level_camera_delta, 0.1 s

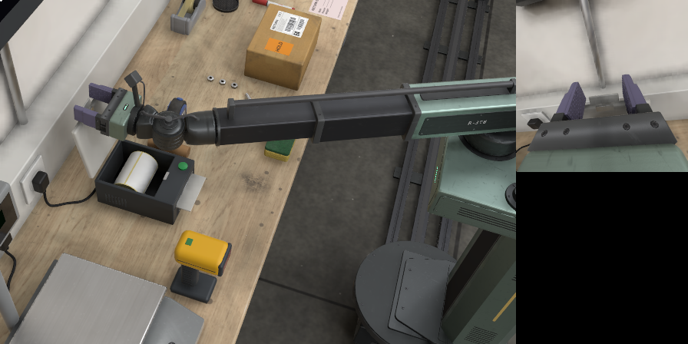R -262 1055 998, -95 -7 29, 29 0 96, 60. Camera 2213, 7 78 62, 100 -10 0

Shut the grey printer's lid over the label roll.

R500501500500500500472
